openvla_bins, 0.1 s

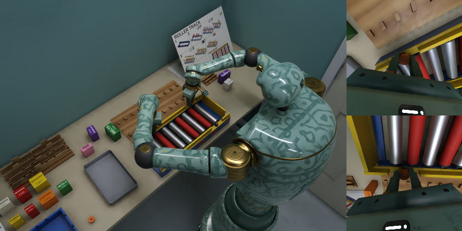R 91 -72 1592, -2 61 79, -52 67 -53, 27. L -111 75 1475, -1 62 78, 100 -2 3, 27. Base. Camera 2134, 1 -62 -79

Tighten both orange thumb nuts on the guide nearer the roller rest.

128 128 128 127 153 161 49 128 128 128 127 153 160 49 128 128 128
